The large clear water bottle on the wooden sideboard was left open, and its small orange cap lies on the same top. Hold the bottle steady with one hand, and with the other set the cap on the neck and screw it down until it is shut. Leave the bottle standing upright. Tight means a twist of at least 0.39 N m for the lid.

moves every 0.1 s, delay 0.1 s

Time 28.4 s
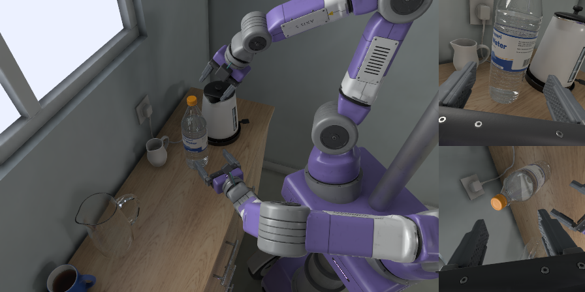C548 R495642435455587522575550457070e591565413 L493701419451511586587500550094e531637322

hold
hold
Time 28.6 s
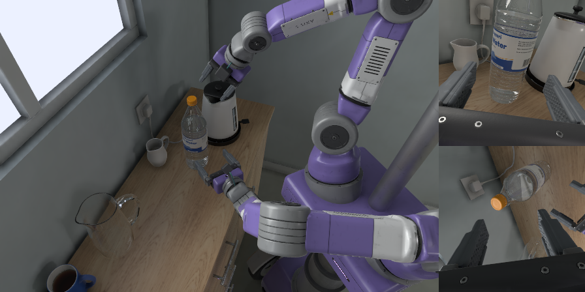C548 R495642435455587522575550457070e591565413 L493701419451511586587500550094e531637322

hold
hold
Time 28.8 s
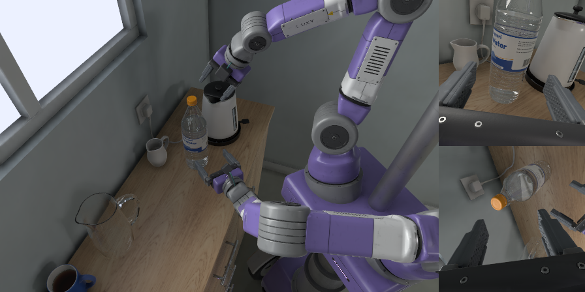C548 R495642435455587522575550457070e591565413 L493701419451511586587500550094e531637322

done
